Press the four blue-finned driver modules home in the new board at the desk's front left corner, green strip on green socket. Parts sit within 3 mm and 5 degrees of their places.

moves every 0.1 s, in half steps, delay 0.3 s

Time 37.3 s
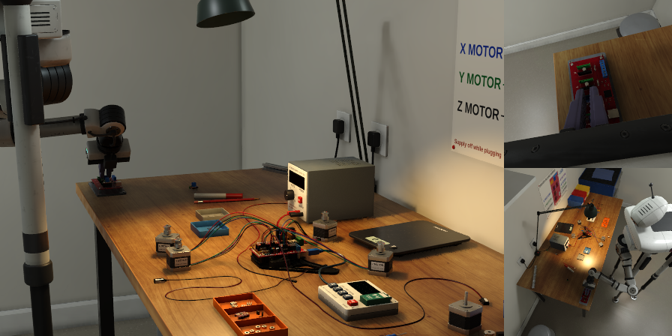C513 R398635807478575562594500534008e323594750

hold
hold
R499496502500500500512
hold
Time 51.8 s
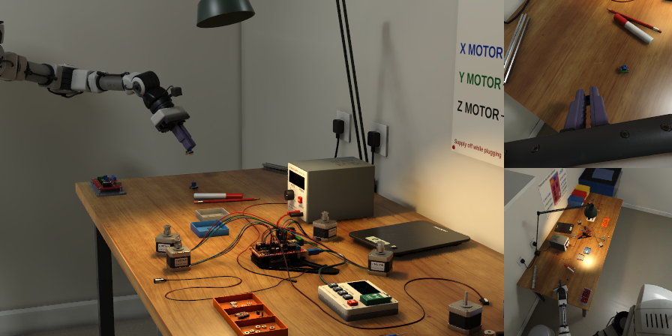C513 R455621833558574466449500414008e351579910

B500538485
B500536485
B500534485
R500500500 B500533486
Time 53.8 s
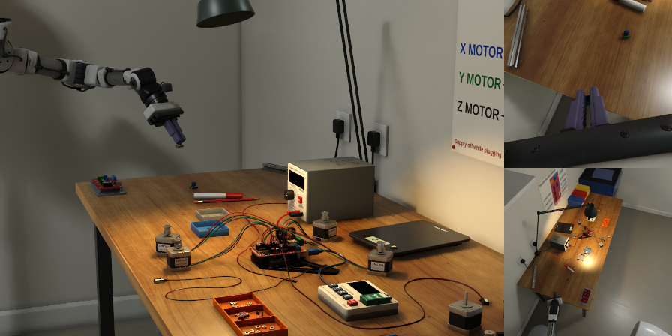C513 R446621854552574457436500423008e355579946

hold
hold
R484500487500504500500
R465500474500510500500
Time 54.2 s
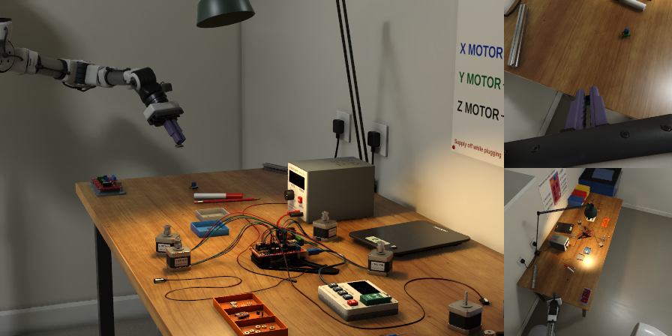C513 R446621855551574457436500423008e355579947

R442502458500516500500
R426504445498522499500
R411504432498526499500
R400506424498528499500
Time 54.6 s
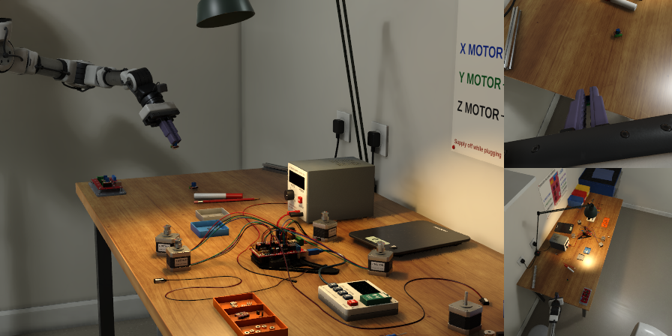C513 R440621850549574454431500427008e355580948

R394508421498530499500
R394510421497530500500e514482496
R398512422497530500500e528456494
R400514426497528500500e536450488
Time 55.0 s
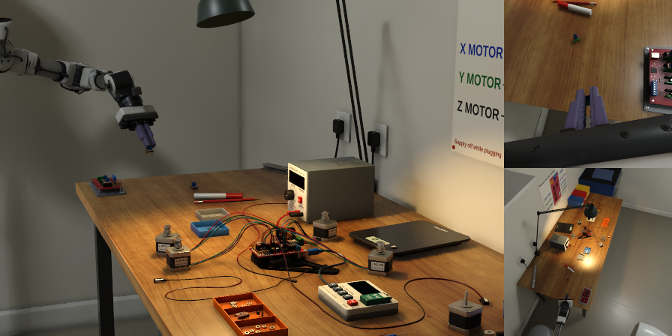C513 R420622835540573445419501442008e353582948

R412522436496526499500e535456482
R429528448498522499500e536462481
R458534469498516499500e531462481
R482536488497512500500e521466486
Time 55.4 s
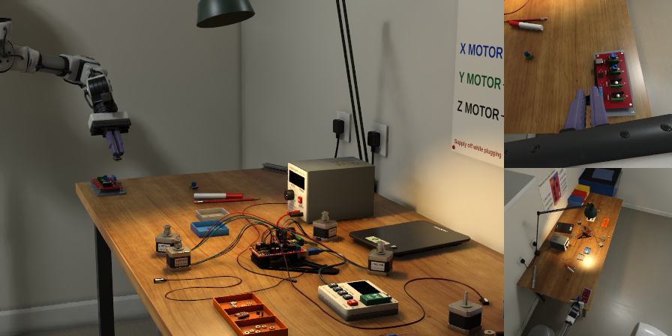C513 R400625821529572437409500458008e360574945

R497524500e509476495
hold
R500500500
hold
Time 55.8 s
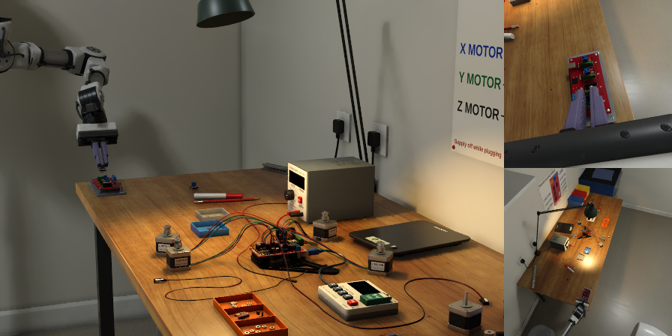C513 R394631817523571433406500467008e364568943

hold
R498504499e504498495
R498508496e508494494
R498510496e509492492
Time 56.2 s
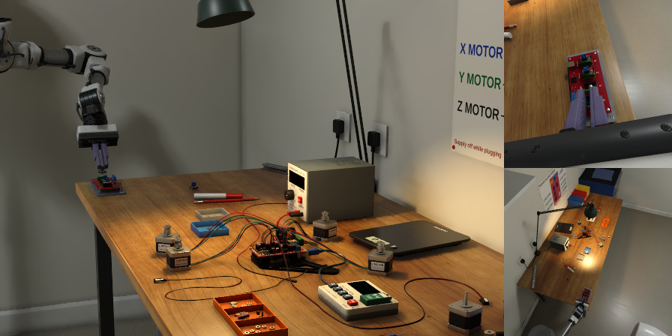C513 R394631817523571433406500467008e364567943

R500508500e507488495
R500508500e505490497
R500508500e503500497
R500510500
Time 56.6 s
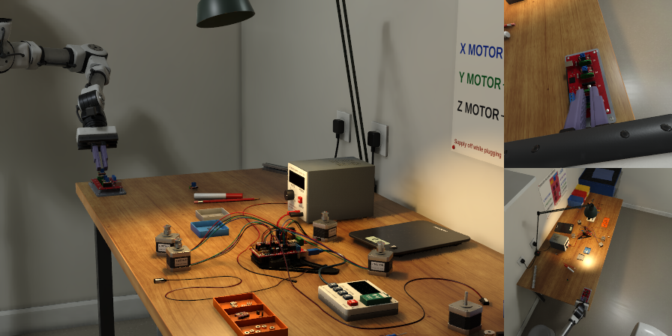C513 R394633816523571433406500467008e366566942

R500512500
hold
hold
R500510500
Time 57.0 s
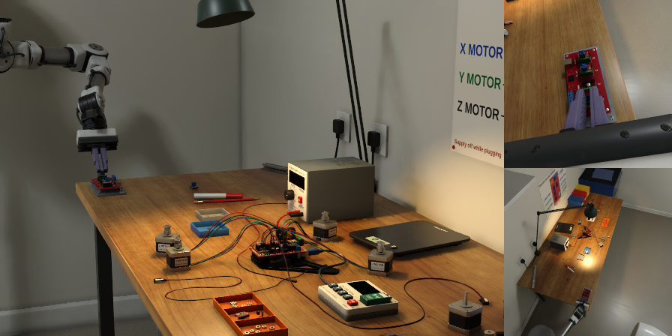C513 R394634816523570433406500467008e366566941

R500514500
R500516500
R501520498
R501520498
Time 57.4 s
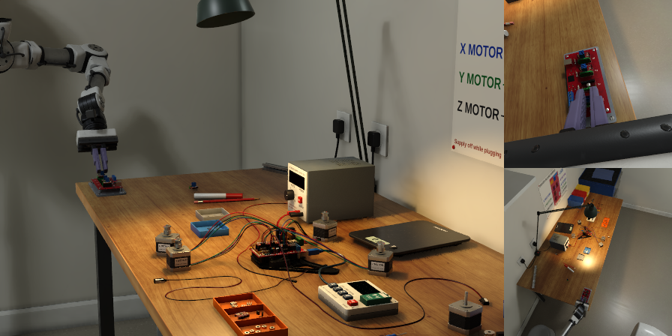C513 R394635816524570432406500467008e365567942

hold
R502518501
R502514501
R502508501
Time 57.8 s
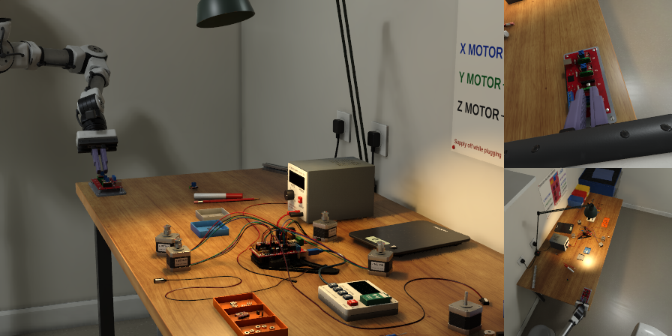C513 R394635816524569432406500467008e365568942

R500500500
R500498500
hold
R500496500
hold
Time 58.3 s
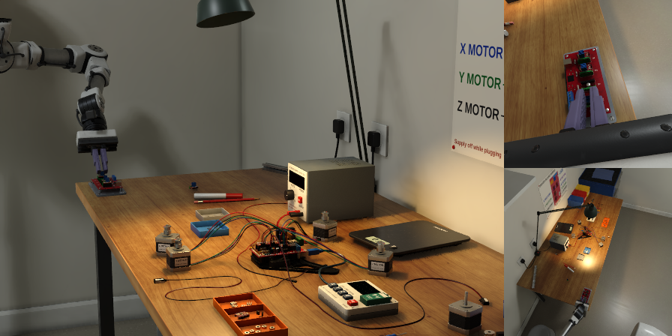C513 R394635816523570433406500467008e366566941

hold
R500498500500500500512
hold
hold
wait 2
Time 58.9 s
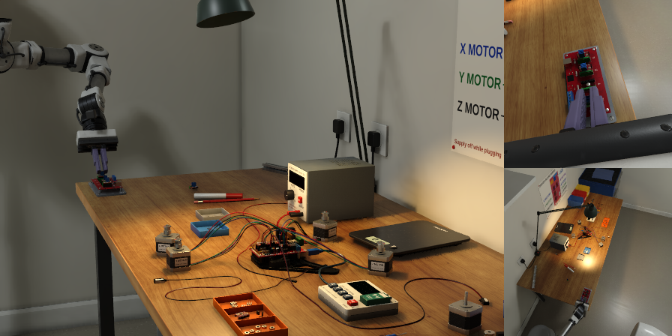C513 R394635816523571433406500467012e366566941

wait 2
R500482500
R506464499503498500500
R531448497504490501500e511468493
R559448494503480503500e518476481
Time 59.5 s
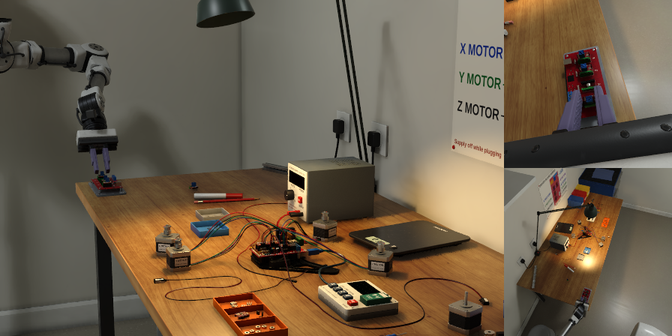C513 R394634816523571433406500467020e366565941

R594460492503474503500e526486475
R616478491504470501500e535492464
R628490491504468501500e540502450
R630498490503468500500e541504446
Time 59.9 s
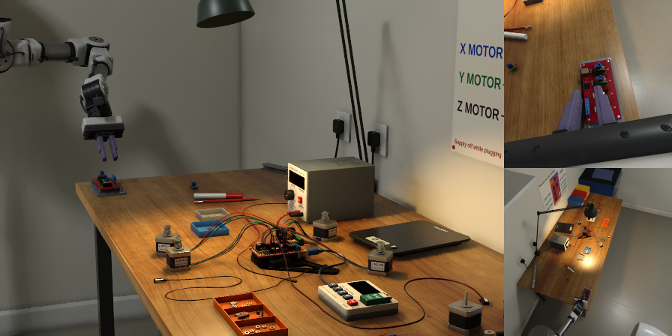C513 R405624815530573438410500456020e370559938

R628504491502468501500e539510446
R623510492502470501500
R607520492502472501500
R588528494502476501500
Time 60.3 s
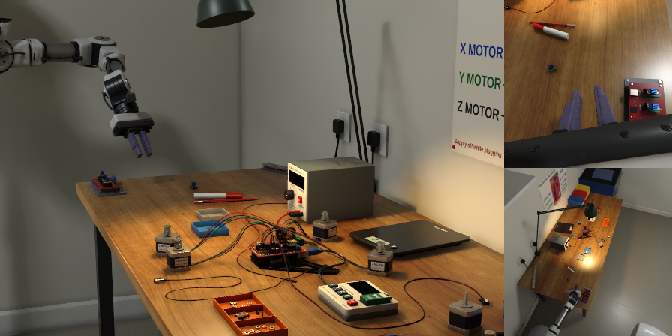C513 R431623813542574448422500437020e378559928

R564530498502482501500
R542528498503488500500
R521520499
hold
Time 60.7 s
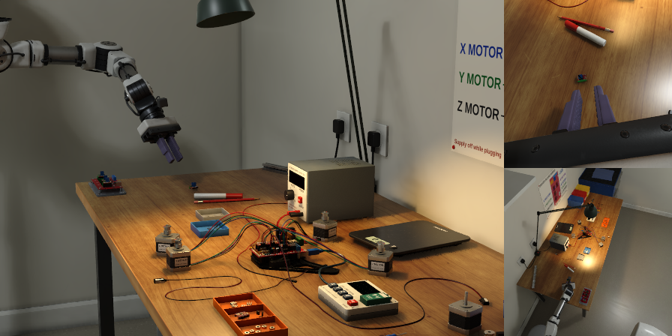C513 R449628811548576456433499425020e383563918

hold
hold
hold
R512512489500504500514
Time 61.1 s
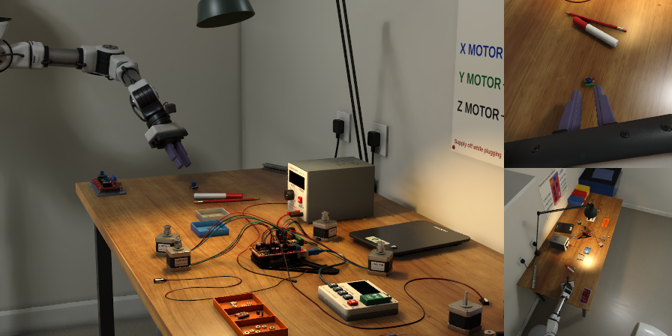C513 R452630811550576458435500424020e384565915

R526522477500510500500
R534528471500512500500
R533526472500512500500
R523526478498510499500
R517528485498508499500
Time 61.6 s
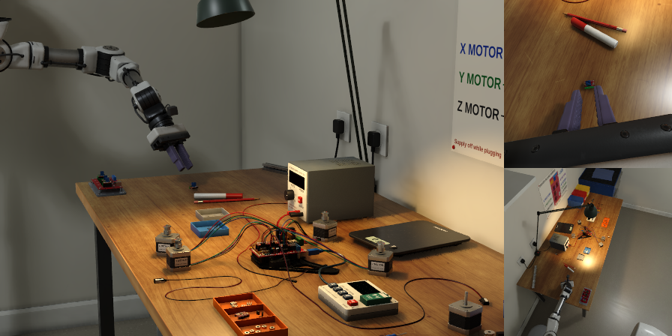C513 R455633808548576456432500427025e386566911

R509526492
R504520498
hold
R500504500
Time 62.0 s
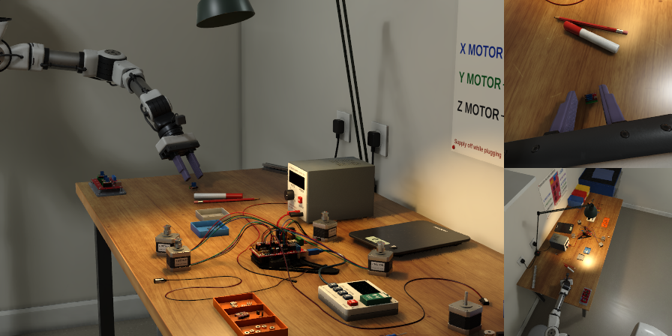C513 R460639804545576453427500431034e387570906

hold
hold
hold
hold
R500500500500500500466
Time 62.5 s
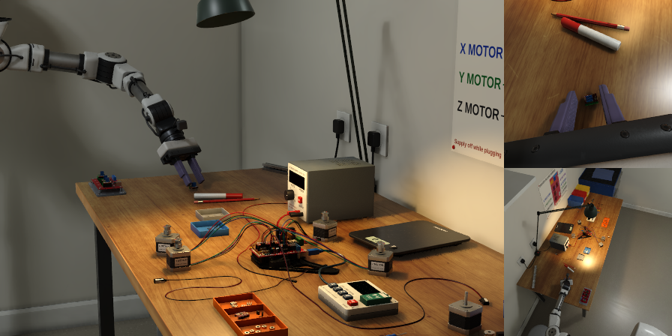C513 R460641804545576453427500431034e387571906

hold
hold
hold
hold
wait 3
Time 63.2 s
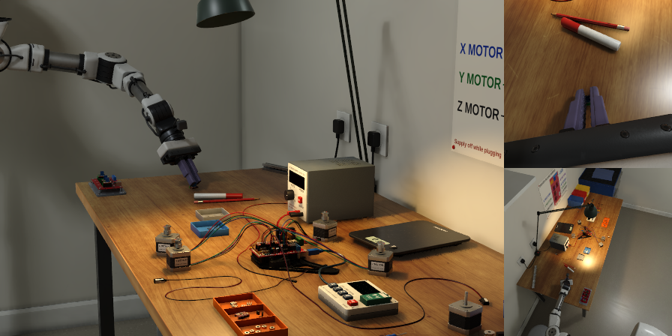C513 R460641804545576453427500431008e387571906

R499482502
R494460501498504499500
R480434502498508499500
R459424503498514499500e492448535
R425432503500518500500
R396452508502520501500
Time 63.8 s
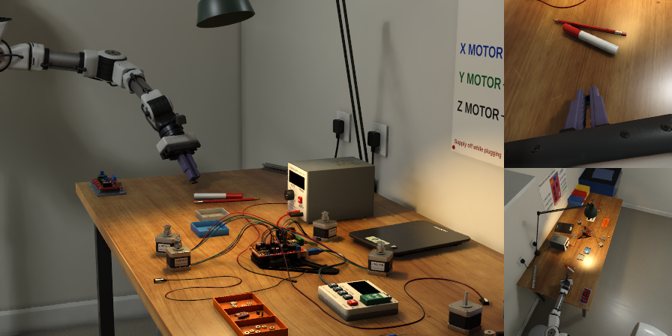C513 R459633804544575451426500433008e387567908

R376474510500520503500
R370490510500520503500
R369500509502520501500e472490547
R370502508502522501500
